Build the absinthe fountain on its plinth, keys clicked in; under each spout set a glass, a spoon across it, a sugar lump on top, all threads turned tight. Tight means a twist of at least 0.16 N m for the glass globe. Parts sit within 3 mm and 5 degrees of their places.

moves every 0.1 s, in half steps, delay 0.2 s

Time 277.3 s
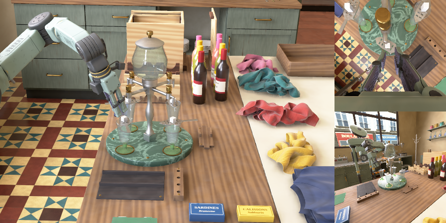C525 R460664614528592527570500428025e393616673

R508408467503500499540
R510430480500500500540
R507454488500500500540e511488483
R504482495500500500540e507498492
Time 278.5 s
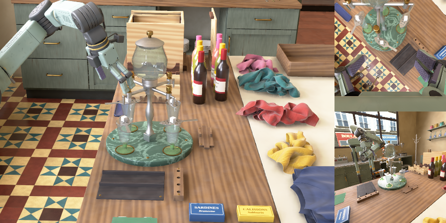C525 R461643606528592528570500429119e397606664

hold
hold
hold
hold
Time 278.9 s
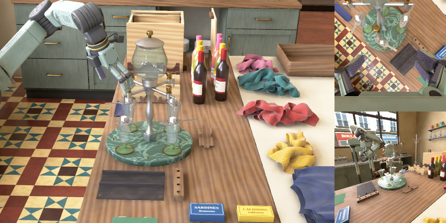C525 R461643606528592528570500429119e397606664

hold
hold
hold
hold
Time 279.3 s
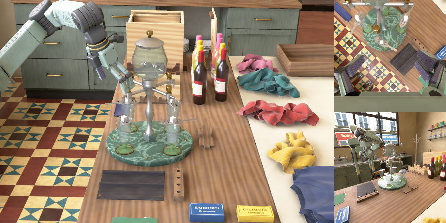C525 R461643606528592528570500429119e397606664

done
